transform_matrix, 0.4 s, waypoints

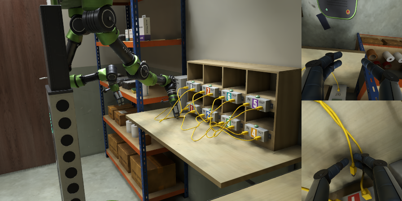R 605 5 879, 20 -1 -98, 40 91 7, 11, tips 0 -15 145, 12 13 147, -12 14 147. L 279 215 976, 25 0 -97, -1 100 -1, 46, tips 0 32 145, 12 -31 147, -12 -31 147. Base. Camera -235 -1491 1402, 39 89 -23, 91 -41 -5
right matrix: -0.894 0.402 0.197 0.605 0.408 0.913 -0.012 0.005 -0.184 0.070 -0.980 0.879; gripper: 0.011; thumb: 0.000 -0.015 0.145; index: 0.012 0.013 0.147; middle: -0.012 0.014 0.147
left matrix: -0.967 -0.006 0.253 0.279 -0.007 1.000 -0.004 0.215 -0.253 -0.005 -0.967 0.976; gripper: 0.046; thumb: 0.000 0.032 0.145; index: 0.012 -0.031 0.147; middle: -0.012 -0.031 0.147
base: 0.000 0.000 0.000

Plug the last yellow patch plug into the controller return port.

right matrix: -0.895 0.402 0.196 0.608 0.408 0.913 -0.012 0.009 -0.184 0.069 -0.981 0.878; gripper: 0.000; thumb: 0.000 -0.009 0.145; index: 0.012 0.005 0.147; middle: -0.012 0.006 0.147
left matrix: -0.967 -0.006 0.253 0.279 -0.007 1.000 -0.004 0.215 -0.253 -0.006 -0.967 0.976; thumb: 0.000 0.031 0.145; middle: -0.012 -0.032 0.147
